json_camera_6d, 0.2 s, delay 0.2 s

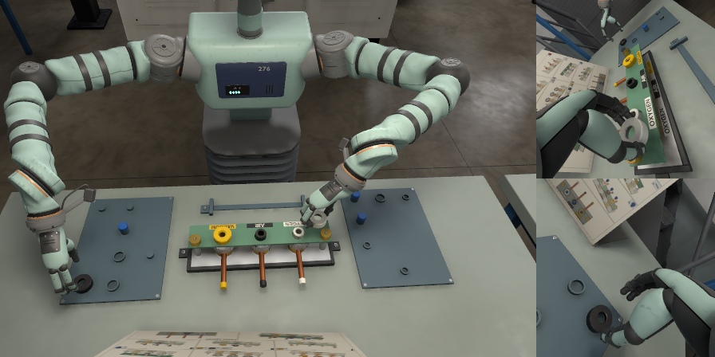R -400 194 754, -3 66 76, 20 74 -64, 53, tips 13 6 104, 20 72 106, 5 73 105. L 109 85 811, -1 65 76, 87 -37 33, 32, tips 13 -16 104, 21 -61 105, 6 -62 105. Base. Camera 771, 2 -66 -75
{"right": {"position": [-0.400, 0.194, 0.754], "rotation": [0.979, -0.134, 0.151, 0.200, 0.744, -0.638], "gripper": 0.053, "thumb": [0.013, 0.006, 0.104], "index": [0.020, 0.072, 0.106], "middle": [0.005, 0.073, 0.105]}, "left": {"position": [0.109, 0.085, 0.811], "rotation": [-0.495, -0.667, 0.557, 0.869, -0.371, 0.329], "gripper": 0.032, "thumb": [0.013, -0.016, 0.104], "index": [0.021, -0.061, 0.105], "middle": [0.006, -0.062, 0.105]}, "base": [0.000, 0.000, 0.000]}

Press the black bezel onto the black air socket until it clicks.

{"right": {"position": [-0.401, 0.194, 0.754], "rotation": [0.980, -0.134, 0.149, 0.199, 0.744, -0.637], "gripper": 0.053, "thumb": [0.013, 0.006, 0.104], "index": [0.020, 0.073, 0.105], "middle": [0.005, 0.072, 0.105]}, "left": {"position": [0.067, 0.102, 0.805], "rotation": [-0.497, -0.663, 0.560, 0.868, -0.366, 0.336], "gripper": 0.018, "thumb": [0.016, -0.046, 0.095], "index": [0.018, -0.045, 0.101], "middle": [0.005, -0.047, 0.100]}, "base": [0.000, 0.000, 0.000]}
